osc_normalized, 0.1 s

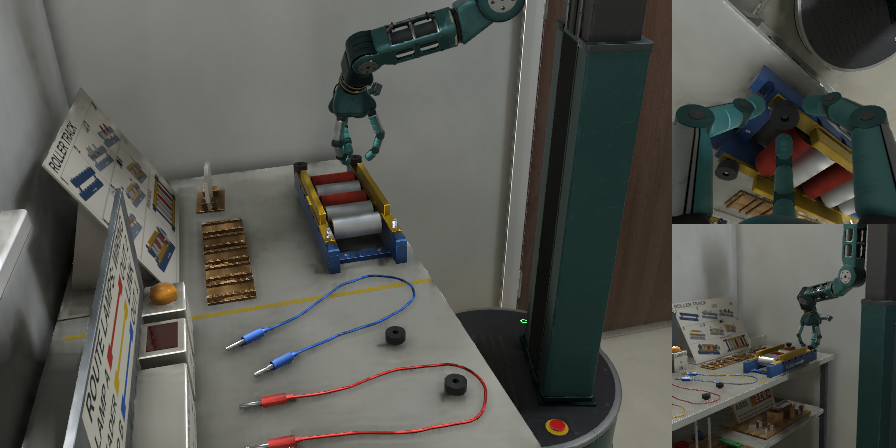R 350 -47 79, -1 0 -100, -45 89 0, 43, tips 0 -29 152, 26 15 152, -26 15 152. Base. Camera 277 1278 603, 8 -88 -46, -100 -7 -5

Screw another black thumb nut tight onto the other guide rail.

[-0.002, 0.001, -0.006, 0.001, 0.002, 0.026, 0.63, 0.000, 0.012, 0.000, -0.008, -0.004, 0.000, 0.008, -0.004, 0.000, 0.000, 0.000, 0.000]
